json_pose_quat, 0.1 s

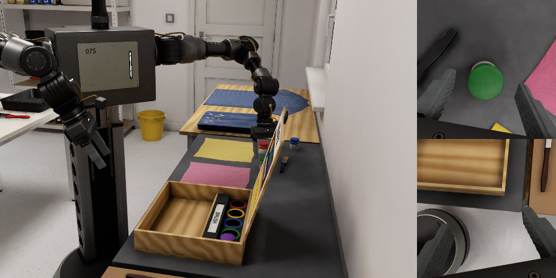R 539 -160 275, 19 43 -88, 91 -42 -1, 80. L 322 581 63, 23 -8 -97, -31 -95 0, 70. Base. Camera 1540 -438 693, -80 49 -34, 51 86 2
{"right": {"position": [0.539, -0.160, 0.275], "rotation": [0.136, -0.817, -0.523, -0.204], "gripper": 0.080}, "left": {"position": [0.322, 0.581, 0.063], "rotation": [0.020, 0.980, -0.157, 0.119], "gripper": 0.070}, "base": [0.000, 0.000, 0.000]}

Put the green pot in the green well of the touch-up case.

{"left": {"position": [0.324, 0.581, 0.051], "rotation": [0.019, 0.980, -0.157, 0.120]}, "base": [0.000, 0.000, 0.001]}
